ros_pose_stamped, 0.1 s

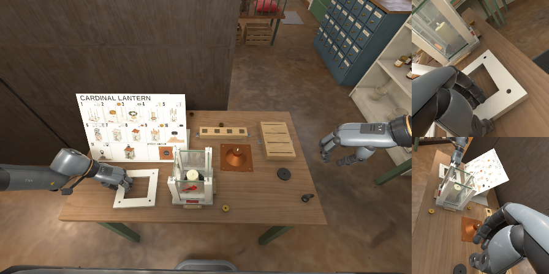R 385 -330 1168, 0 0 -100, 50 87 -1, 14, tips 17 31 123, 25 62 124, 6 62 124, -13 40 66. L 419 346 867, 0 0 -100, -7 100 0, 25, tips 16 -26 123, 25 -68 124, 6 -68 124, -13 -41 61. Base. Head 1 53. Camera 125 1 1600, 60 1 -80, 2 -100 0
right_pose: {position: {x: 0.3851, y: -0.3304, z: 1.1681}, orientation: {x: -0.260, y: -0.966, z: 0.002, w: 0.002}}
right_gripper: {position: 0.0144}
right_thumb: {thumb_x: 0.0170, thumb_y: 0.0312, thumb_z: 0.1234}
right_index: {index_x: 0.0249, index_y: 0.0623, index_z: 0.1245}
right_middle: {middle_x: 0.0056, middle_y: 0.0621, middle_z: 0.1242}
right_ring: {ring_x: -0.0131, ring_y: 0.0404, ring_z: 0.0663}
left_pose: {position: {x: 0.4189, y: 0.3456, z: 0.8669}, orientation: {x: 0.035, y: -0.999, z: -0.001, w: 0.001}}
left_gripper: {position: 0.0254}
left_thumb: {thumb_x: 0.0164, thumb_y: -0.0258, thumb_z: 0.1232}
left_index: {index_x: 0.0254, index_y: -0.0676, index_z: 0.1244}
left_middle: {middle_x: 0.0056, middle_y: -0.0678, middle_z: 0.1243}
left_ring: {ring_x: -0.0133, ring_y: -0.0407, ring_z: 0.0609}
base: {forward: 0.0000, left: 0.0000, turn_left: 0.000}
head: {pan: 0.016, tilt: 0.921}

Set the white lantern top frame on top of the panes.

right_gripper: {position: 0.0145}
right_thumb: {thumb_x: 0.0170, thumb_y: 0.0313, thumb_z: 0.1234}
right_index: {index_x: 0.0245, index_y: 0.0626, index_z: 0.1250}
right_middle: {middle_x: 0.0056, middle_y: 0.0622, middle_z: 0.1242}
right_ring: {ring_x: -0.0132, ring_y: 0.0404, ring_z: 0.0664}
left_pose: {position: {x: 0.4189, y: 0.3455, z: 0.8704}, orientation: {x: 0.035, y: -0.999, z: -0.001, w: 0.001}}
left_gripper: {position: 0.0108}
left_thumb: {thumb_x: 0.0216, thumb_y: -0.0640, thumb_z: 0.1066}
left_index: {index_x: 0.0234, index_y: -0.0474, index_z: 0.1175}
left_middle: {middle_x: 0.0056, middle_y: -0.0485, middle_z: 0.1160}
left_ring: {ring_x: -0.0133, ring_y: -0.0413, ring_z: 0.0583}
